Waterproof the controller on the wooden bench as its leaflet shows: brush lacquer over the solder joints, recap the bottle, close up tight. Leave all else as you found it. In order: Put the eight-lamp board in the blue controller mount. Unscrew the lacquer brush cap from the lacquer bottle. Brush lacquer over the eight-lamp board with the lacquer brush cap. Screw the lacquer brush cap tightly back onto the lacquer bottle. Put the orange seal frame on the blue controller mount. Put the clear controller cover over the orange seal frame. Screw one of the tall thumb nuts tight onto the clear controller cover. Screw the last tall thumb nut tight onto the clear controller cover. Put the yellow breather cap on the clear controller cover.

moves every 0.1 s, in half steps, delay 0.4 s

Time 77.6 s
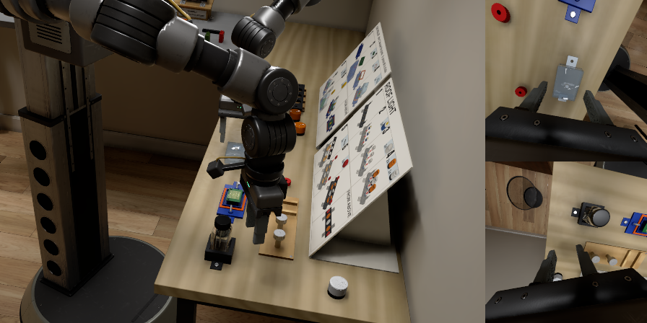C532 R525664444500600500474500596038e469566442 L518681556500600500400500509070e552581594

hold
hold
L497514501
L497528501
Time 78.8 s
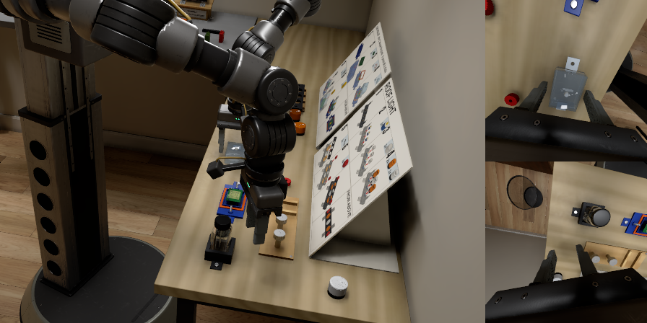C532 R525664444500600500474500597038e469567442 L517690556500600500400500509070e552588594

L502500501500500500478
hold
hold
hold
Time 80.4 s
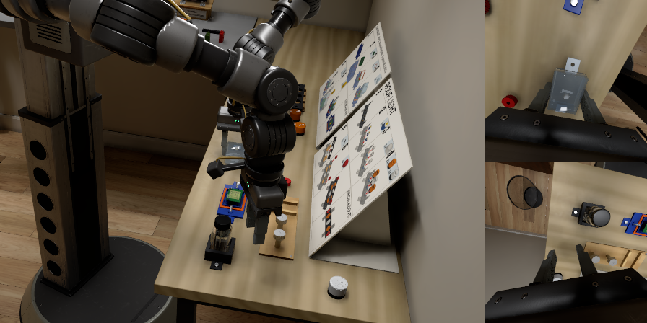C532 R525664444500600500474500597038e469567442 L517691556500600500400500509053e551589594

L498440437500504500500
L497454413e472458434
L496472398500504500500
L498488392500504500500
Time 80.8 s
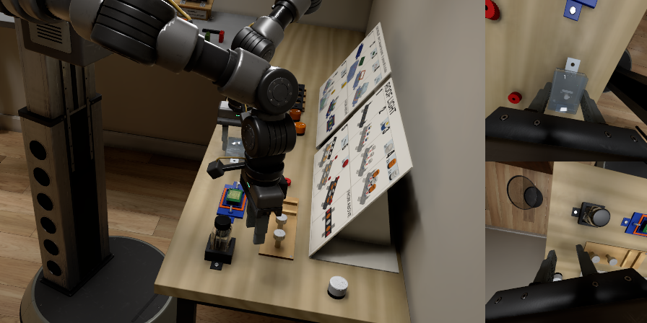C532 R525664444500600500474500597038e469567442 L517687555500600500400500509053e552586594

L498498392500504500500
L498502392
L497506394498504499500
L498514405
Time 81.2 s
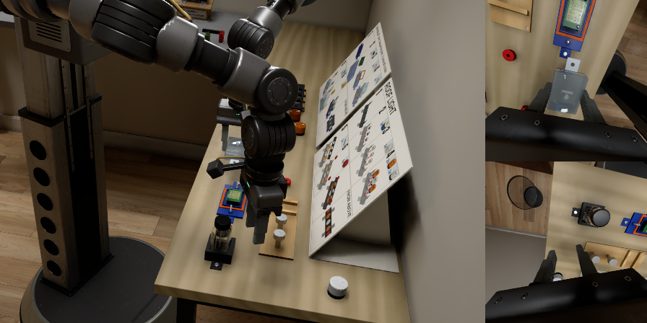C532 R525664444500600500474500597038e470566442 L517677536500600500401500512053e547578582

L497522424
L499528457498502499500
L501528485
L502518501
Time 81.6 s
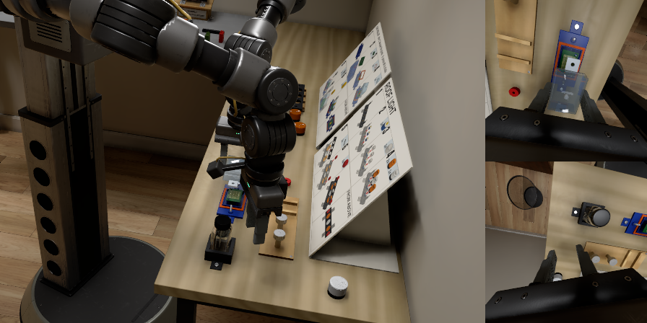C532 R525664444500600500474500597038e470566442 L517678514499600501401499514053e536579566

L501506503
hold
hold
hold
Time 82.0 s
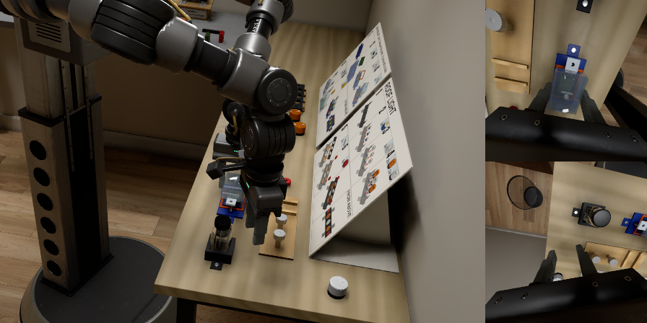C532 R525664443500600500474500597038e469566442 L517683506500600500401500515053e528584558

hold
hold
L501500503
L499502502501498498500
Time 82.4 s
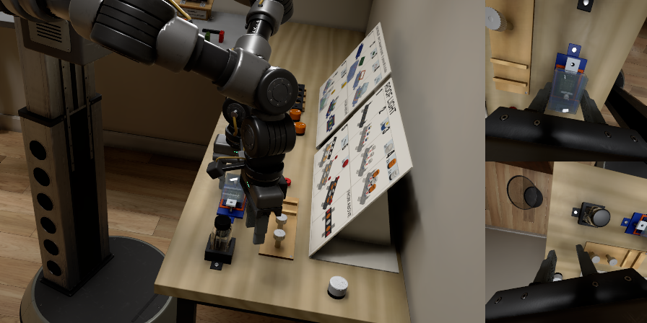C532 R525664444500600500474500597038e470566442 L517684506500600500401500515053e528584558

L499504502
L499508502
L501510503
L500510500
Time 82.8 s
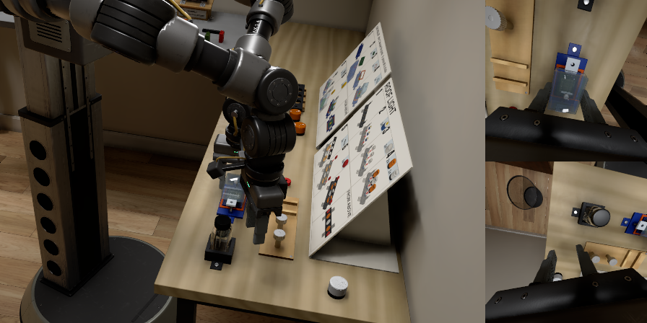C532 R525664444500600500474500597038e470566442 L517684506500600500401500515053e528584558

L500510500
L500510500
L500510500
L500510500
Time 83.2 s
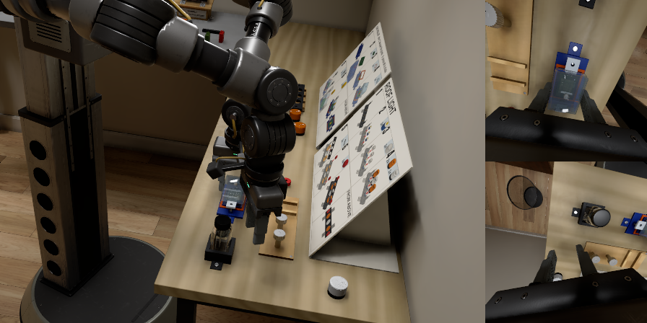C532 R525664444500600500474500597038e469566442 L517686506501600500401500514053e528585558

L500510500
L499510502
L499508502
L500500500
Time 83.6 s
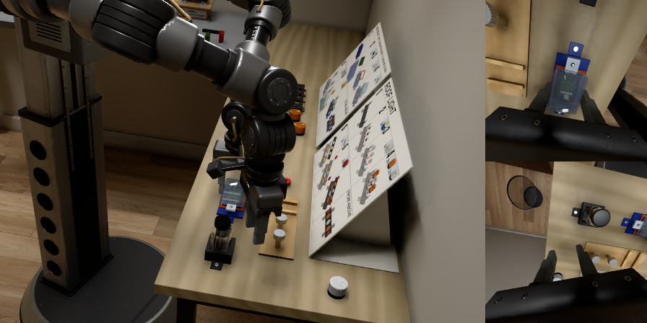C532 R525664444500600500474500597038e469566442 L517688506501600500401501514053e527587557

hold
L500500500
hold
hold
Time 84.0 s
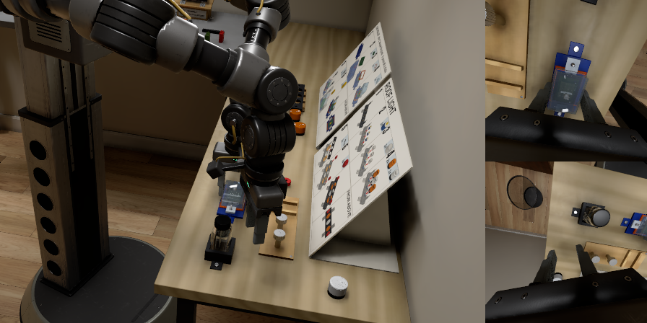C532 R525664444500600500474500597038e470566442 L517689506501600500401501514053e527588557

hold
L499500502500500500513
hold
hold
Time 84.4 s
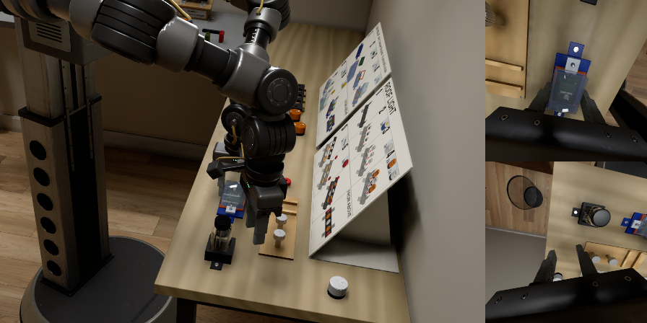C532 R525664444500600500474500597038e470566442 L517689506501600500401500514053e527588557

L500498500
hold
hold
L500498500
